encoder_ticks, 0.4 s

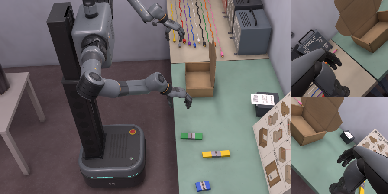R joints 23 105 -57 138 26 -34 73, 467 -287 939, 5 -2 -100, 98 19 4, 61, tips 16 8 123, 27 85 125, 6 86 125, -16 85 121. L joints 1 100 -33 137 31 -36 68, 469 288 936, 4 -1 -100, -98 17 -4, 61, tips 17 -8 123, 27 -85 125, 6 -86 125, -16 -86 121. Torso joints 683. Base. Camera 410 -1507 2181, -6 72 -69, 100 2 -7
2315,3241,1395,3620,2341,1663,2884,61,16,8,123,27,85,125,6,86,125,-16,85,121,2059,3181,1678,3602,2399,1635,2817,61,17,-8,123,27,-85,125,6,-86,125,-16,-86,121,683,0,0,2048

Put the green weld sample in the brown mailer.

2323,3224,1393,3609,2358,1655,2865,61,17,8,123,27,85,125,6,86,125,-16,86,121,2080,3159,1665,3592,2416,1621,2792,60,17,-8,123,27,-85,125,6,-86,125,-17,-86,121,683,32,0,2048
